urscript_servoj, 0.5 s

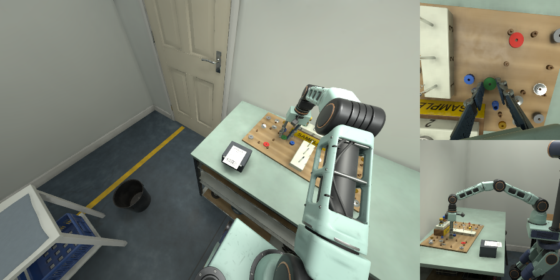R joints -12 64 2 52 -1 64 -2, 680 153 40, -1 1 -100, -27 96 1, 34. Torso joints 332. Base. Camera -19 181 672, 49 38 -78, 61 -80 0
servoj([-0.2142, 1.1202, 0.0324, 0.9045, -0.0248, 1.1211, -0.0303])
rq_move(193)
set_torso([0.332])
set_base([0.000, 0.000, 0.0000])

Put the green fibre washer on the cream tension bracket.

servoj([-0.1069, 0.9965, 0.0785, 0.9737, -0.0662, 1.1744, -0.3241])
rq_move(204)
